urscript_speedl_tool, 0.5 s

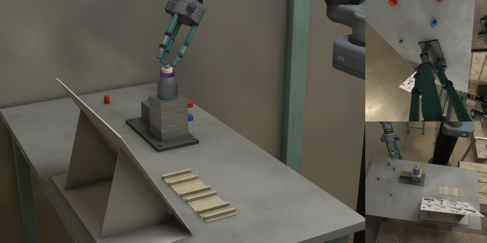R -63 541 1870, -43 79 -45, 55 62 56, 45. Camera 719, -1 38 93, 100 2 0

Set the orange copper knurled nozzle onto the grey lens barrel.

speedl(in_tool([0.143, 0.175, 0.046, -0.17, 0.36, 0.53]), a=5)
rq_move(164)
